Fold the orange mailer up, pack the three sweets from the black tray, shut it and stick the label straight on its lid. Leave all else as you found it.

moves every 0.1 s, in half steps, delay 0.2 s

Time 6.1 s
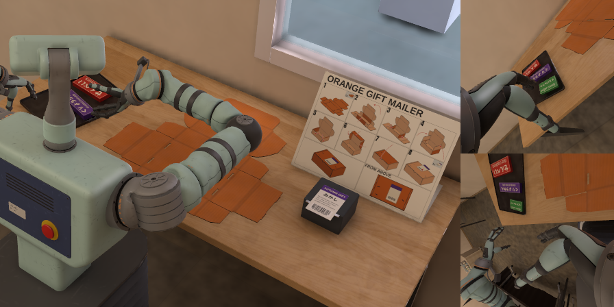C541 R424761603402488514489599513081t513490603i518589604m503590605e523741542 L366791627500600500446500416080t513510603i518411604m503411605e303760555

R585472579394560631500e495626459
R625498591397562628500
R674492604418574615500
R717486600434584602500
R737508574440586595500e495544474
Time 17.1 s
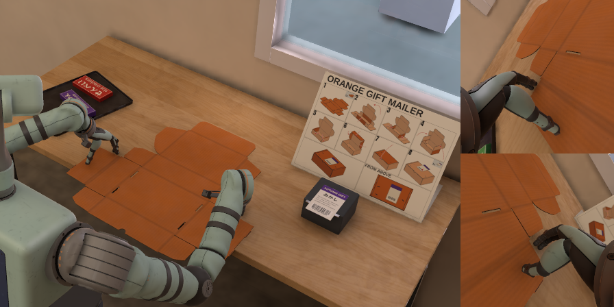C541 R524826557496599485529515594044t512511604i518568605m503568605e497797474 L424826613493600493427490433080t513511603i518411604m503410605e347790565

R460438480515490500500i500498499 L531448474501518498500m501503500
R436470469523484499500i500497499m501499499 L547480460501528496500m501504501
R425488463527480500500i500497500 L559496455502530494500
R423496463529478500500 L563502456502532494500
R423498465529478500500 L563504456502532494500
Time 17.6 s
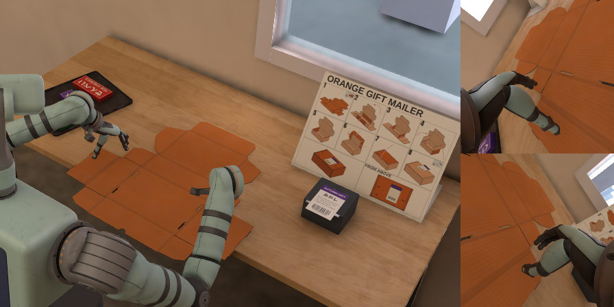C541 R514815553498600498521502598045t512511604i518569605m503568605e495801469 L433817608494600495417492445080t513511603i518411604m504410605e350787568

R422498466529480500500 L561506456502532494500
R421498464529480500500 L561504456502532494500
R419498463529478500500e448530435 L561504456502532494500
R421498464529478500500e446524436 L561504457502532494500
R423498465529480500500e448518435 L558508459502530494500
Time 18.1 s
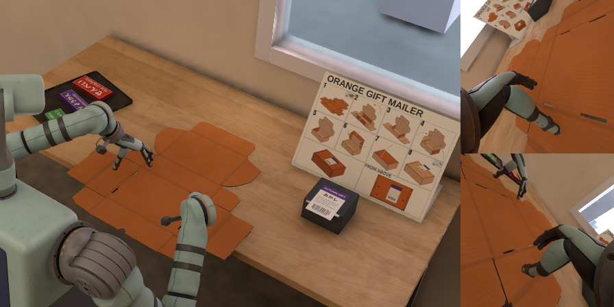C541 R493815544497597525502475597044t512511604i518568605m504567605e484812450 L451819596497600498404497473080t513511603i518411604m504410606e361788567

R424504467529480500500e451512433 L550520465502526494500
R425512471529478500500e453506434 L537534473502518494500
R421528479528478504500 L519530485501510496500
R415544485525478507500 L504522493
R417558492525476507500 L498518499
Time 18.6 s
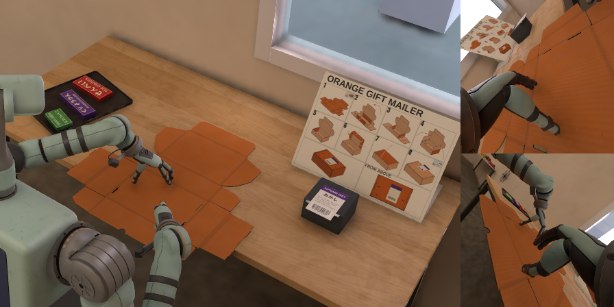C541 R472817537490587549483450585044t512511604i518568605m504567605e469817432 L464825587502600500400502496080t513511603i518411604m504410606e372790564

R427564501523476507500e513494479 L496516499
R467562528515484506500 L498516499
R504548551507492504500
R517508542504496501500
R512468522
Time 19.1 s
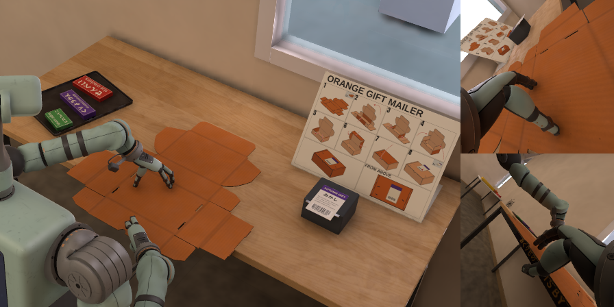C541 R455832540476575562473434570044t512511604i518568605m504567605e468816424 L464827586503600500400503497080t512511603i518411604m503410605e372791562

R505448510m499499501 Lm500500501
R504442507 Lt501498501
R505442510
R510444515t498503500
R514448523e513500535 Lt502497501
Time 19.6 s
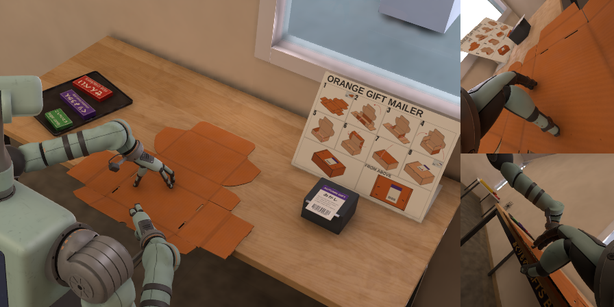C541 R457823545475574563472433569046t514509604i518568605m503567606e472816431 L465827586503600500400503497080t512512603i518411604m503410605e373791562

R518454530e517498541
R523462536t498504501e524494545
R526472539e526492547 Lt502497501
R527482541t497507500e524492545 Lt502497501m501502502
R527492541t496510500e523490542
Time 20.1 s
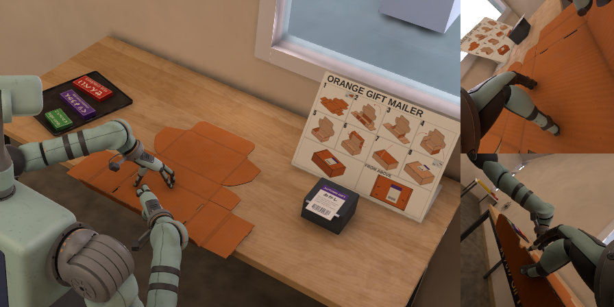C541 R462812552475574562472433569049t515506605i518568605m503567606e476816439 L465827587503600500400503497080t513511603i518411604m503409605e373791562

R523500536t495511499e517490534
R520506531t494511499e513492527 L496516499499500504500
R518510530t494511499e512494524 Lm502504501
R517512528t494509499e510494522
R512506516t494507499e504496514
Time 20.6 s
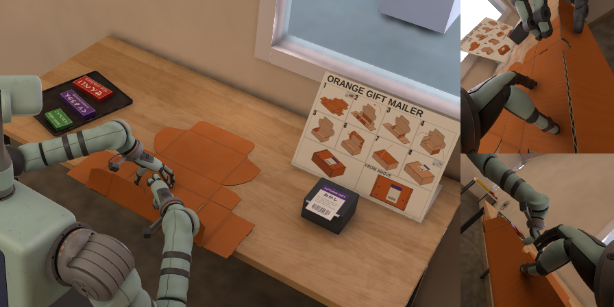C541 R468812561475574562472433569044t515511605i518568605m503567606e482813449 L465827587503600500400503496080t513510603i518411604m503409605e373791562

R505502506t495504499
Rt495501499 Lt501497501m501505502
Rt496499499
Rt496497500 Lt501497501
Rt496496500 Lm502506502
Rt497495500
R499500498t497494500
R485492475t497493501 Lt501497501m502507502
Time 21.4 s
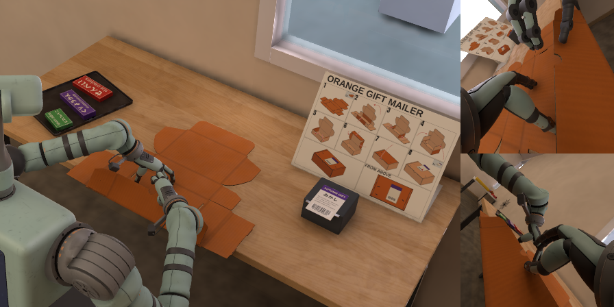C541 R470813564475574562472433569038t512517604i518568605m503567606e483812452 L465827587503600500400503496080t513511603i518411604m503409605e373791562

R469486451t498493501 Lt500496501
R466492446t499494501
R470502454t500496500 Lt500495501m502507502
R473508459e477510460 Lm502508502
R475510463t502500500e475508463 Lt500494501
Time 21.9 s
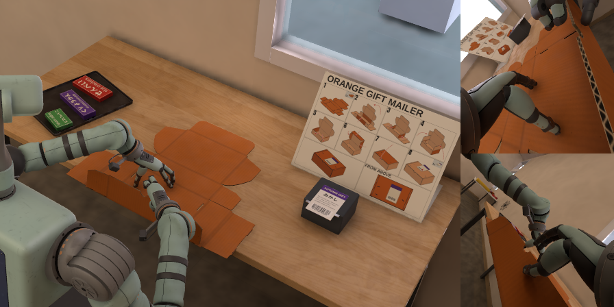C541 R465811556476574562472433569045t510510605i518568605m503567606e480814444 L465827587503600500400503496080t513511603i518411604m503409605e373791562

R486506477t502502500e488504478
R496502493t502503500e498500493 Lm502509502
Lt500493501
Lm502510502
Lt500495500
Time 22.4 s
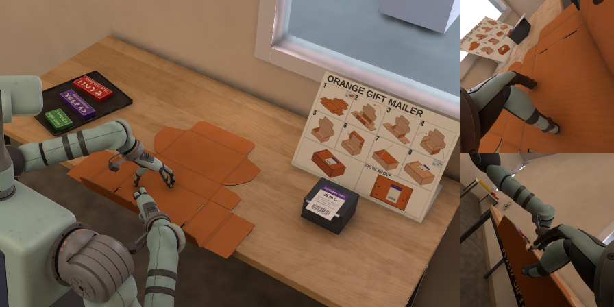C541 R460813549475574562472433569045t512510605i518568605m503567606e475816437 L465827587503600500400503496080t513510603i518411604m503408605e373791563

R500498500 Lt500496500m502511502
hold
R499500502
Lm502512502
Lt499495501
hold
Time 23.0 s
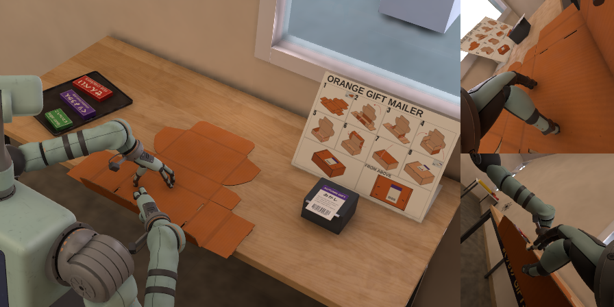C541 R460813549475574562472433569044t512511605i518568605m503567606e475816437 L465827587503600500400503496080t513510602i518411604m503409605e373791563

Lm502512502
Lm502513502
hold
R503498497 L495514494
R530488482 L491494474
R563476462t501498500i500502500m500502500 L486474450499498504500m502513502
R579476452496500499500t501497500i500503500m500503500e563470458 L481476430499498502500t500500501
R581484451492502498500e558466461 L478496418500498500500t500503501m499494499
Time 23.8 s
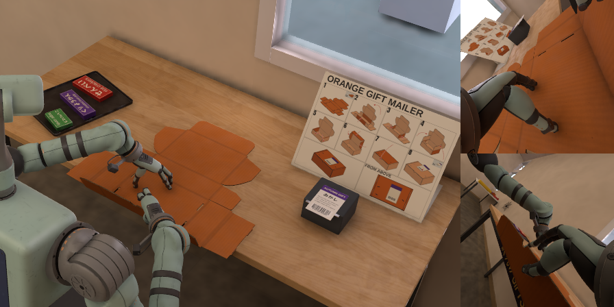C541 R465812546475574562472433569044t512511605i518568605m503567606e478815435 L464826583502600500400502496079t512507603i518411604m505418606e371791562

R583492454487502496500e558464465 L484512443m498490499
R583500458483504493500 L492518479t501502500m498490499
R584504462481504492500 L499518498m499495499
R584504462479504494500 L500516500
R585506459479506494500 L498516499t500501500m500497500
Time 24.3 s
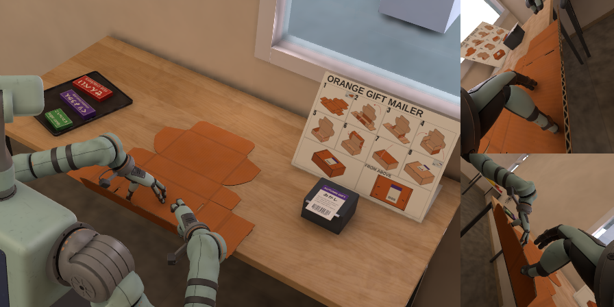C541 R488809533480582554471442576050t513508605i518570605m503570606e494806424 L460827570502600501400502495080t513510603i518411604m504412606e366797559

R581508457480506490500e535460475
R555516462484506485500
R525524466486506477500 Lt501500500m500496500
R501532467486506471500
R486534469488506471500 Lm500495500
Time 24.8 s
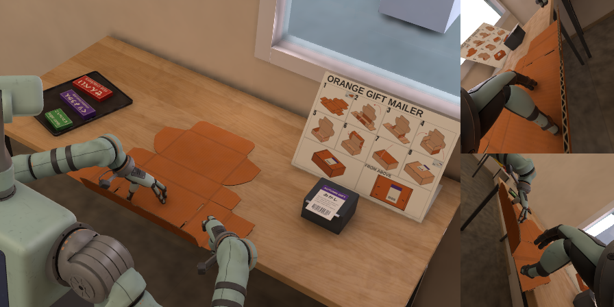C541 R507813522491591540471459587050t513508605i518570605m503570606e504795416 L461827570504600501400504495080t512511603i518411604m503413605e365797558

R477534472490506472500 Lm500495501
R468530480489508474500 Lm500494501
R451520502495516488500e444548506
R436508525501524502500e428566531 Lm500493500
R461494541498522508500e464546552 Lt502500500
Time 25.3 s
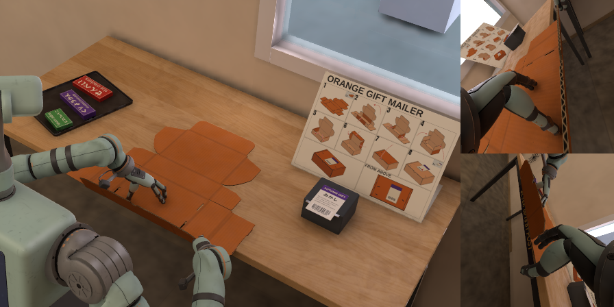C541 R502822514517594529469477592050t513508605i518570605m503570606e499796409 L460827570504600501400504495080t512511603i518411604m503412605e365797558

R496484547491512510500e511518568
R510482549488510511500 Lm501494500
R509484547491514510500
R502484542495522509500m501502499
R497486539500528508500 Lm500496500
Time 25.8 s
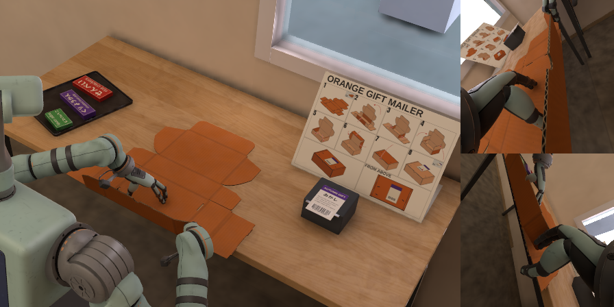C541 R497821525513597522487480597049t513508605i518570605m503570606e493806424 L461827570503600501400503495080t513511603i518411604m504409605e365797558

R490488535502530507500 Lm500497500
R484490533505530506500
R475492528510530503500 Lt501499500m500498500
R467494526513528500500t500502500i500498500m500499501
R465494525513526500500t500506500i500497500 Lt501498501
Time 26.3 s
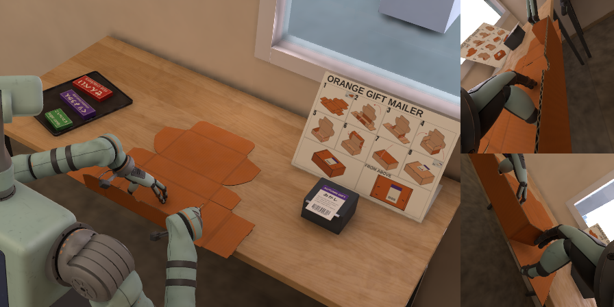C541 R495818535512597520514479597050t513508605i518570605m504571605e487812438 L461827570503600501400503495080t513511603i518411604m504409605e365797558

R464496523510526501500t500515498i500491499m500495499 Lm500499501
R460498523505526506500t499500500i500501500m499498500e444512533
R457498527497524510500t500499500i500499500m499498500e460504544 Lt502498500
R468500522493514508500t500502500i500496500m500496500e482498540 Lm500500501
R481498513492504506500t500504500i501495500m500495500e498496529 Lt502498500
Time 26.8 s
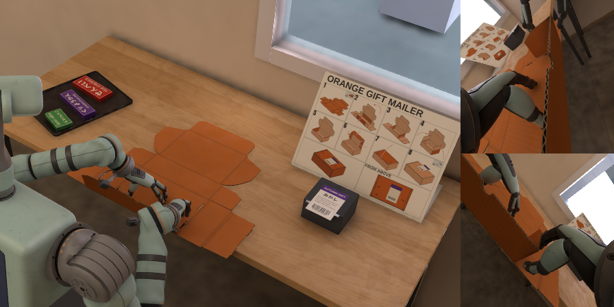C541 R485817542514596524539473588039t513515604i517565605m504568605e471817446 L460827570503600501400503495080t513511603i518411604m504409605e365797558

R487500509490500505500t500501500m500495500e503496524 Lt501497501
R489498509492500506500t500498500i500501500m500495500e505496525 Lt501496501m499501501
R489498509492500506500t501514497i500492498m500497499e503496524 Lt502495502
R489500509490498505500t503528492i499483495m500494498e503494524 Lt502494502m499502501
R491500508493498504500t503531490i500480494m500493498e505494518 Lt502493502
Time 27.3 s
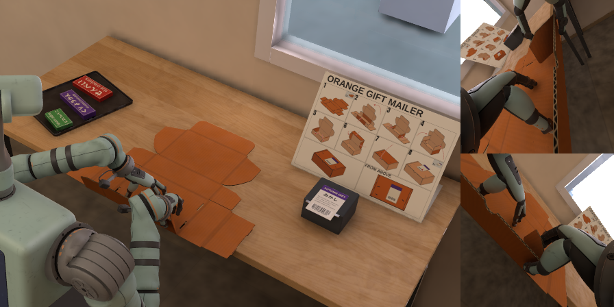C541 R480817546509598516545482588034t512515604i518561605m503561605e469816454 L460827570503600501400503495080t513511603i518411604m503408605e365797558

R494498505495500503500t504527489i500484494m500493498e508496515 Lt502493501
R495498503495500503500t503520491i500488495m500495498e509496511
R493496504494500505500t504519490i499486493m500496498e509494513 Lt502492502m500503501
R490498505494500505500t504524487i499481491m500493498e509494511 Lt502493501
R488498505495498503500t505525486i499478490m500492498e507496511 Lt502494501m500504501
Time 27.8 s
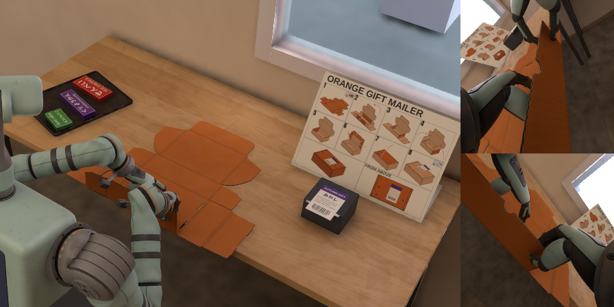C541 R478818546506599509545489589004t512534601i518549603m503552602e471815459 L460827570503600501400503495080t513510603i518411604m503408605e365797558

R488498505495498503500i500477490e507496511 Lt502495500
R488498507496498505500t507527485i501475488m501493499e507496511 Lt502496500
R488500505497498503500t507529483i500475487e504498507 L498516499t502497500
Rt507530483m501494498 Lm501503501
hold
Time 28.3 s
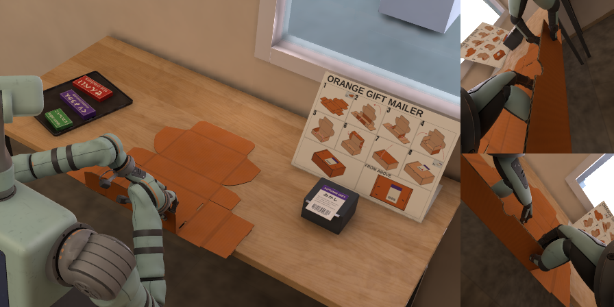C541 R477818547503600505545494589001t511533602i516548604m504546602e473814461 L461827570503600501400503495080t513509602i518411604m503411605e366797558

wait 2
Rt506526487i500480491 Lm502502502
R492502506t502511496i500492497m500498499
R493502508t500499500i500501500m500501500e514496502
R493502508e522494502
R496498507t501500499i500502500m500502500e524492503
R501476504t501500499i500502500m500503500e528486512 Lt502497500m502502501
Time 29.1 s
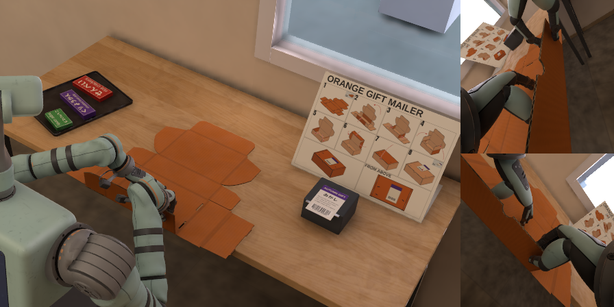C541 R476818547503600505545495589005t510530603i516548604m505546602e474813462 L461827570503600501400503495080t513509602i518411604m503410605e366797558

R503452503t502496500i500506500m500506501e534480527
R505442504t502489500i501514500m500513502e530478534
R505442504t502482501i501521500m499517503e521478535
R501460502t502482501i501516501e512486524
Rt501492501i501505501
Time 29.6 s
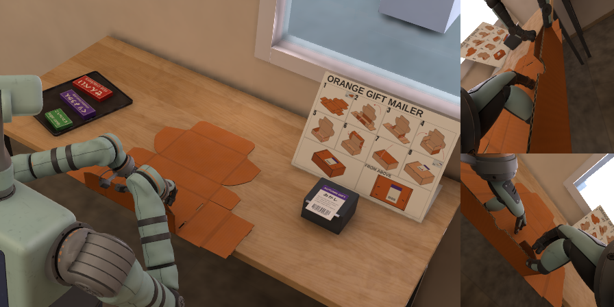C541 R476808549503600505545495589026t512520603i517560604m505557604e482809467 L460827571503600501400503495080t514509602i518411604m504410605e366797558

Rt500500501i500498500
R502498499t500503500m500501500 Lm501503502
Ri500498500m500501500 Lt501497501
hold
Lm501504501
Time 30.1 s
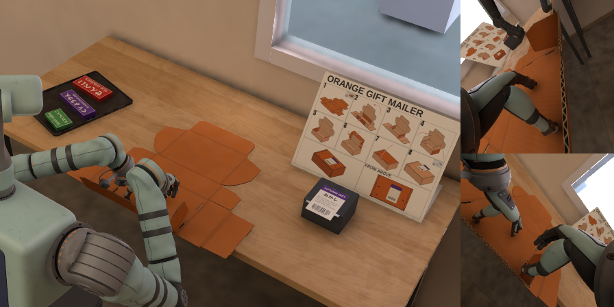C541 R476805549502600504545495589045t513510605i517568605m504567605e483807470 L460827571503600501400503495080t514509602i518411604m504410605e366797558

R520496502507496498500
R552488507517490492500 Lt500497501
R574484510524486490500 Lt500497500
R582484512528484491500
R579490515528482491500 Lm501503501
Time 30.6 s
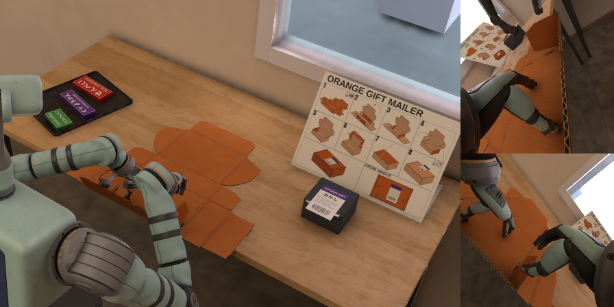C541 R484803550506599513540486591044t513511604i518567605m504568605e490806467 L461827571503600500400503495080t513509602i518411604m504410605e366797558

R572496517527482493500
R563502519525478495500
R554508520520474497500
R548512522518472501500 Lm501504502
R545514524518470501500
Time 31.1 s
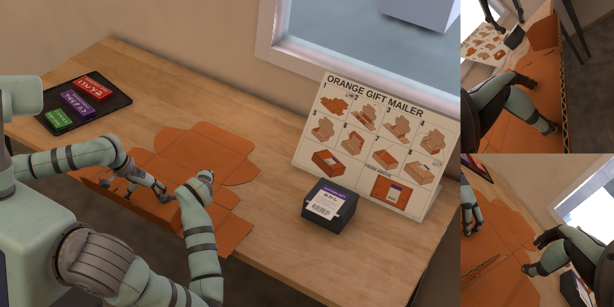C541 R503802556508593536521463590044t513511604i518567605m504568605e505799452 L461827570503600501400503495080t513509602i518411604m503410605e366797558

R543518525518470501500
R542520527516470503500
R542520527516470503500 Lt500496501
R546520526516472501500
R552520528516474501500e499492539 L498516499502500501500
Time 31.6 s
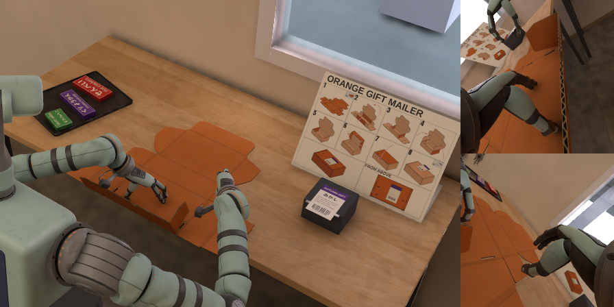C541 R514807563494586550496450586044t513511604i518567605m504568605e516788448 L461827570503600501400503495080t513509602i518411604m503410605e366797558

R548518529516474501500e471526556 L496516499509500498500
R534524527516476501500e460534565 L494516498512500493500
R521534527513482500500 L494516498513502491500
R511542526508488500500 L494516498515502492500
R501550523 L494516498515502490500
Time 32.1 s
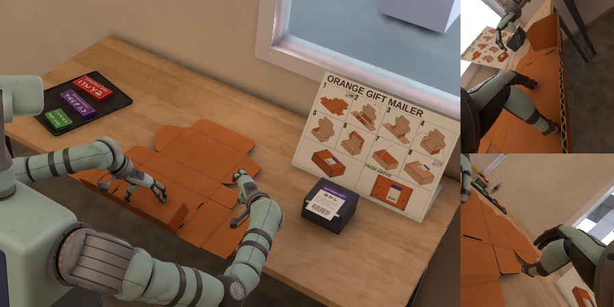C541 R525813570480578560477437574044t513511604i518567605m504568605e514787460 L460827570507599508400507495080t513509602i518411604m504410606e364798557

R491542522 L496516501512500493500
R481520522 L498516501505500497500t499497500m500504501
R477504520 L498516501
R477500520 Lt499497500
R476490518 L499516504497500503500m501505500
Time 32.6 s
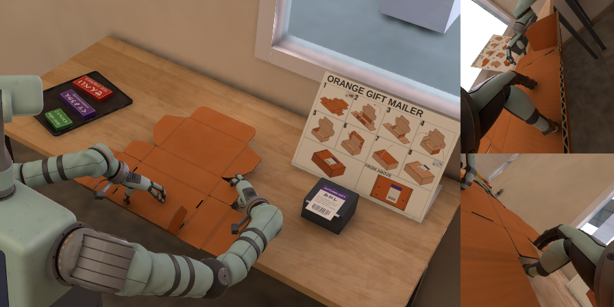C541 R524823577478576561474435572044t513511604i518567605m504568605e506789473 L460827570513598517401514496080t514509602i518411604m503410606e361801554

R475472513496500499500 L498516506492500506500
R475462515491500495500t500501500 L498514506485500508500t499497501
R471460521485500494500 L498514506483500509500
R465464525481500494500 L498514506485500510500m501505502
R463472527481500494500e523456519 L497514503485502510500m501505502e517494505
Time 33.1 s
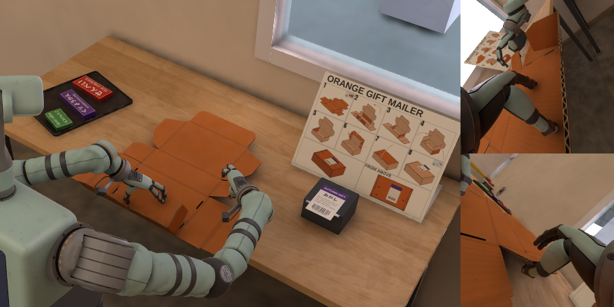C541 R517817581480580557473440575045t512510604i518567605m504568605e507788473 L460827570508599510401509496080t513509602i518411604m503410604e362799556

R460480528481500492500t501502501 L497514503487502509500t498497500
R458490529479500492500 Lm501506502
R458498529481500492500
R459506527481500494500
R461516526481500494500 L496516501499500502500m501506502
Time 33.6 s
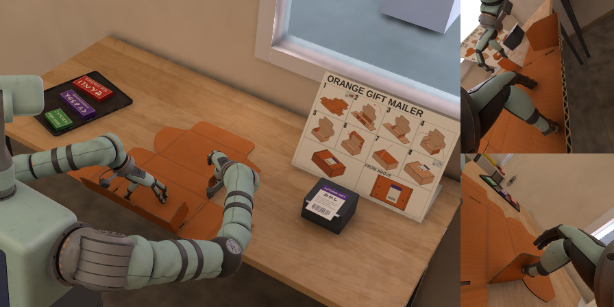C541 R507813588485590541470456585045t512510605i518567605m504568605e512777479 L460827571503600500400503495080t514509602i518411604m503410605e366797558

R465524525481500492500t501502499
R471526521485500494500 Lt497497501m501507503
R479526515491500495500
R485526510 Lt497497500
R488528507 Lt497497500m500507502
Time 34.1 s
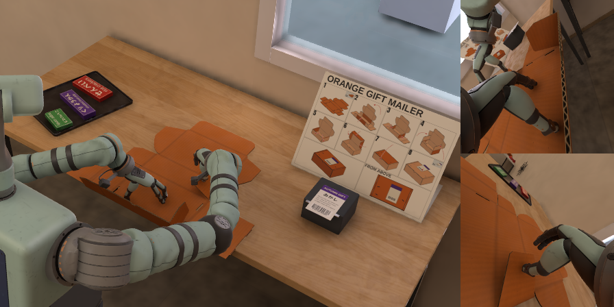C541 R498819594490596527468472590043t513512604i518567605m504568605e507772490 L460827571503600500400503495080t514509602i518411604m504410605e366797558

R490522505t501500500
R495510503
L498516501
Rt503500501 Lm501508501
Lm502508501
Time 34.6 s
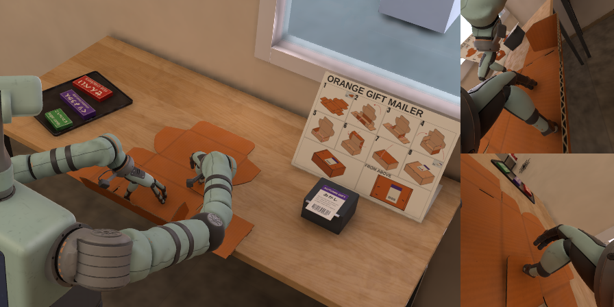C541 R496823596491596526467473591043t511512604i518567605m504568605e503774494 L460827570503600501400503495080t513508602i518411604m503409606e365797558

Rt503500501
Rt503500501
Lm502509502
Rt503500501
hold
Rt504500500
hold
Rt504499500 Lm502510502
hold
R498488499
R499450496
R504414493e542458483 Lm502510502
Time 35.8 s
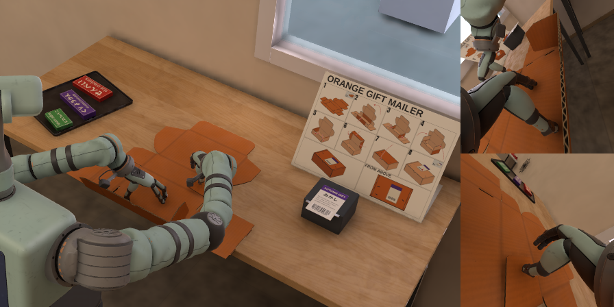C541 R496823596491596525467473591044t512511604i518567605m504568605e503773494 L460827570503600501400503495080t513509602i518411604m503409605e366797558

R505404491t499500500e539448487
R502424492t498500500
R501462496499500502500t497501500 Lt497496501
hold
Lm501511502
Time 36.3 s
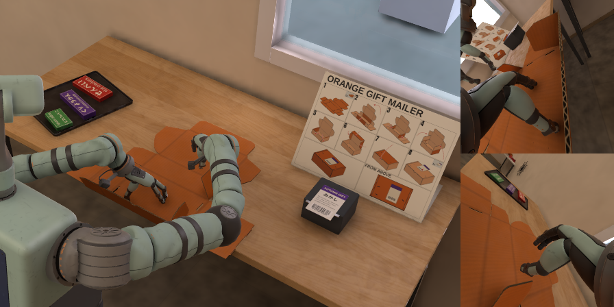C541 R497805594491596526467473591044t515511605i518567605m504568605e511764490 L460827571503600501400503495080t514509602i518411604m504410605e365797558

hold
hold
hold
R528492471509494505500 Lt497497500
R556484439519488508500
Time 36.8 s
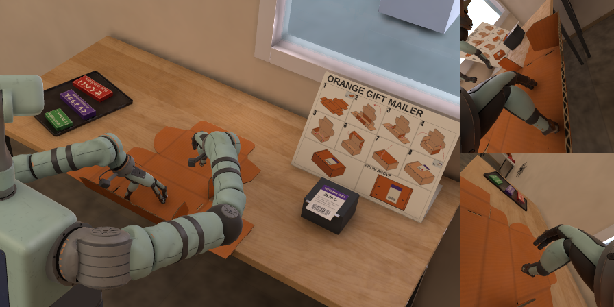C541 R497803594491596526468472591044t513511605i518567605m504568605e512763490 L460827571503600500400503495080t514509602i518411604m504410605e366797558

R566484424522484509500
R563488421522484511500
R552496417518484510500
R543504413516486509500 Lt497497500
R533512410514488508500
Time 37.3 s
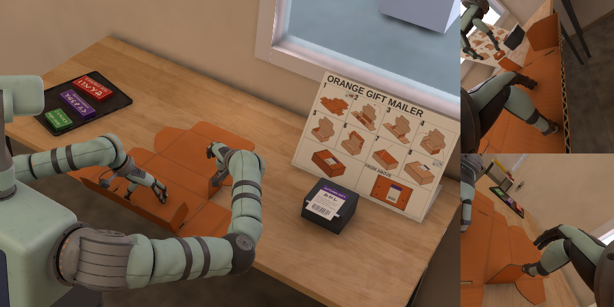C541 R509800580481590539461457582044t513511605i518567605m504568605e519771473 L461827570503600501400503495080t513509602i518411604m503410605e365797558

R523518407510488507500
R517522407510488509500
R517524407510488509500
R517528407510488507500e491520431 Lm501511502
R517532409510488507500e483526439 Lt497496501
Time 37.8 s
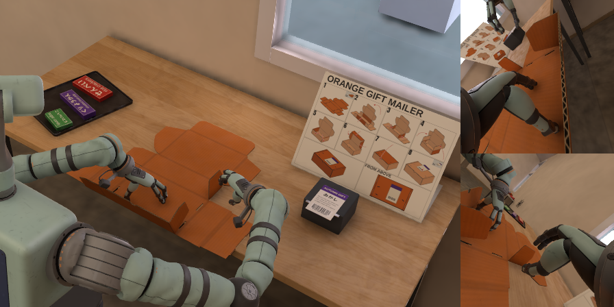C541 R517804555471583547456445571044t513511605i518567605m504568605e521780450 L461827570503600500400503495080t513509602i518411604m503410605e365797558

R514542417508490507500e468546455
R511556426507492506500e464550468
R508572444e467542484
R502580465e464542502
R486572490e466538515
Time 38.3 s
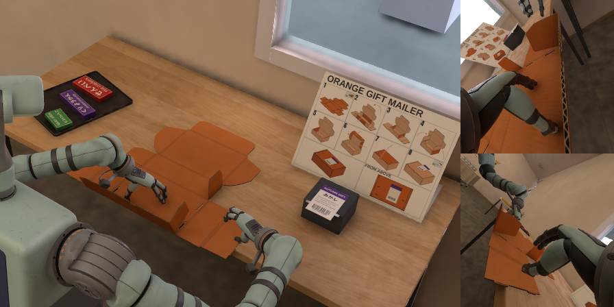C541 R521814531462577551454436561044t513511605i518567605m504568605e514789435 L461827570503600501400503495080t513509602i518411604m503410605e366797558

R470550510e475528515 Lt497496500
R460510522
R457472525
R469444520
R482430511 Lt497497500m502511502
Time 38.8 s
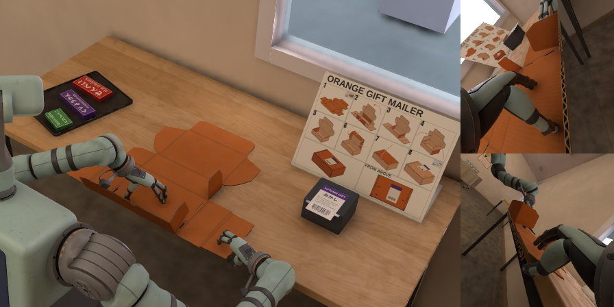C541 R517829529461576551454435561044t513511605i518567605m504568605e507798436 L461827570503600500400503495080t513509602i518411604m503410605e366797558

R482426511
R477426514
R472430517 Lm502511503
R467434521 Lt497496501
R461438526t501501500
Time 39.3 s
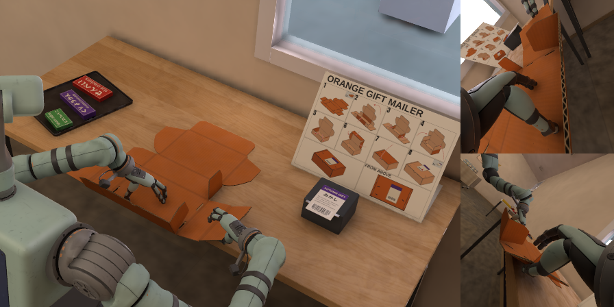C541 R510811533461577551453436561044t512511605i518567605m504568605e510794433 L461827570503600501400503495080t513509602i518411604m503410605e365797558

R454444528
R452452529 Lm502510502
R449458533
R446466534 Lm502510501
R449466531
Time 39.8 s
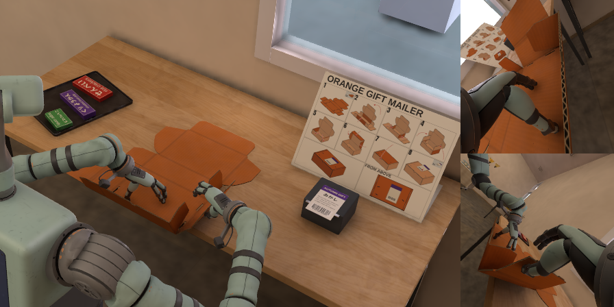C541 R499796540461577551453436561045t513510605i518567605m504568605e514790436 L461827570504600501400504495080t513509602i518411604m504411606e365797558

R477440514t500503499 Lt497497500
R502418501498500499500t500499499i500503500m500503500 L494510500
R494446507489504495500t500492500i500509500m500509500 L494480500
R475490520479508487500t500485500i500514500m500514500 L496446501
R467508526474510484500t500483500i500516500m500517500 L498420499t501502501m499498500
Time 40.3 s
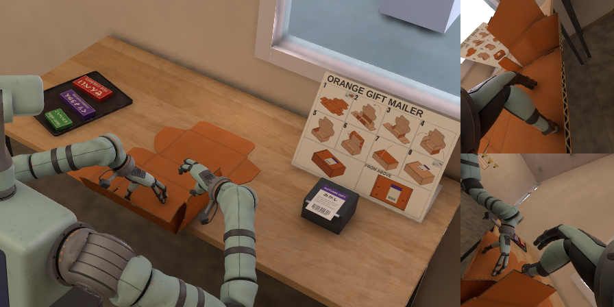C541 R491782546461577550453436561044t513511604i518568605m504568605e519784442 L460827570503600501400503495080t513508602i518411604m504410605e366797558

R465510525474512484500t500486499i500513499m500514500 L494414500t502494503i500503501m498500499
R465510525474512484500 L480420503499500498500t502489502i500508501m498505498
R467510526474512484500 L464432508500500494500t501486501i500511501m499509499
R467512528474512484500 L443460516501498490500t501490500i500512500m500509500e446502505
R467514528474512484500 L425488521500496485500t500497500i500510500m500505500e420522487
